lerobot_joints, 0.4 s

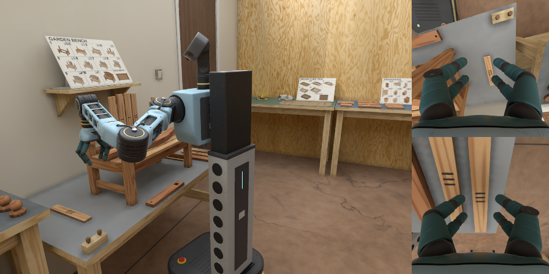R joints 31 35 -2 59 31 -94 58, 502 -489 69, 0 0 -100, 28 -96 0, 50, tips 19 -33 131, 19 33 131, -19 33 131, -19 -33 131. L joints 111 130 -91 134 -89 110 95, 215 469 295, 0 0 -100, 0 100 0, 43, tips 18 30 131, 19 -30 131, -19 -30 131, -19 30 131. Torso joints 598. Base. Camera -771 880 648, 66 -70 -27, -74 -68 -3
{"right_j1.pos": 31.5, "right_j2.pos": 35.2, "right_j3.pos": -1.9, "right_j4.pos": 59.5, "right_j5.pos": 30.8, "right_j6.pos": -94.5, "right_j7.pos": 58.3, "right_grip.pos": 45, "right_thumb_x.pos": 19.0, "right_thumb_y.pos": -33.2, "right_thumb_z.pos": 130.6, "right_index_x.pos": 18.6, "right_index_y.pos": 33.1, "right_index_z.pos": 131.1, "right_middle_x.pos": -18.6, "right_middle_y.pos": 33.3, "right_middle_z.pos": 131.2, "right_ring_x.pos": -18.6, "right_ring_y.pos": -33.3, "right_ring_z.pos": 130.7, "left_j1.pos": 110.5, "left_j2.pos": 129.7, "left_j3.pos": -90.7, "left_j4.pos": 134.3, "left_j5.pos": -88.7, "left_j6.pos": 109.9, "left_j7.pos": 95.1, "left_grip.pos": 39, "left_thumb_x.pos": 18.3, "left_thumb_y.pos": 29.6, "left_thumb_z.pos": 130.5, "left_index_x.pos": 18.6, "left_index_y.pos": -30.1, "left_index_z.pos": 130.9, "left_middle_x.pos": -18.6, "left_middle_y.pos": -29.9, "left_middle_z.pos": 130.9, "left_ring_x.pos": -18.6, "left_ring_y.pos": 29.6, "left_ring_z.pos": 130.6, "t1.pos": 597.6, "forward.pos": 0.0, "left.pos": 0.0, "turn_left.pos": 0.0}

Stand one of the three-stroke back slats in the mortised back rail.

{"right_j1.pos": 31.5, "right_j2.pos": 32.9, "right_j3.pos": -3.0, "right_j4.pos": 52.1, "right_j5.pos": 29.5, "right_j6.pos": -87.1, "right_j7.pos": 56.5, "right_grip.pos": 45, "right_thumb_x.pos": 19.0, "right_thumb_y.pos": -33.4, "right_thumb_z.pos": 130.6, "right_index_x.pos": 18.6, "right_index_y.pos": 33.4, "right_index_z.pos": 131.1, "right_middle_x.pos": -18.6, "right_middle_y.pos": 33.6, "right_middle_z.pos": 131.2, "right_ring_x.pos": -18.6, "right_ring_y.pos": -33.6, "right_ring_z.pos": 130.7, "left_j1.pos": 110.5, "left_j2.pos": 129.7, "left_j3.pos": -90.7, "left_j4.pos": 134.3, "left_j5.pos": -88.7, "left_j6.pos": 109.9, "left_j7.pos": 95.1, "left_grip.pos": 39, "left_thumb_x.pos": 18.3, "left_thumb_y.pos": 28.8, "left_thumb_z.pos": 130.6, "left_index_x.pos": 18.6, "left_index_y.pos": -30.3, "left_index_z.pos": 131.0, "left_middle_x.pos": -18.6, "left_middle_y.pos": -30.2, "left_middle_z.pos": 130.9, "left_ring_x.pos": -18.6, "left_ring_y.pos": 28.9, "left_ring_z.pos": 130.6, "t1.pos": 597.6, "forward.pos": 0.0, "left.pos": -0.1, "turn_left.pos": 0.0}
